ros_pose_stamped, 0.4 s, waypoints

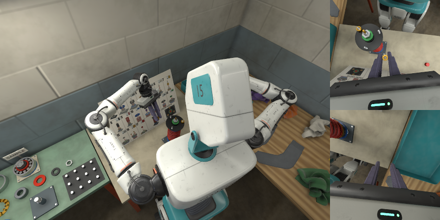R 372 -350 1027, 0 0 -100, 36 -93 0, 36. L 417 26 1046, -38 -18 -91, -45 89 1, 18. Base. Camera -102 238 1856, 54 -27 -80, -42 -91 2
right_pose: {position: {x: 0.3715, y: -0.3502, z: 1.0266}, orientation: {x: 0.984, y: 0.181, z: -0.002, w: 0.001}}
right_gripper: {position: 0.0355}
left_pose: {position: {x: 0.4167, y: 0.0259, z: 1.0461}, orientation: {x: 0.225, y: -0.950, z: 0.045, w: 0.213}}
left_gripper: {position: 0.0183}
base: {forward: 0.0000, left: 0.0000, turn_left: 0.000}

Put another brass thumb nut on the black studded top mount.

right_pose: {position: {x: 0.3716, y: -0.3494, z: 1.0275}, orientation: {x: 0.983, y: 0.181, z: -0.002, w: 0.001}}
left_pose: {position: {x: 0.4278, y: -0.0170, z: 1.0618}, orientation: {x: 0.299, y: -0.929, z: 0.065, w: 0.208}}
left_gripper: {position: 0.0091}
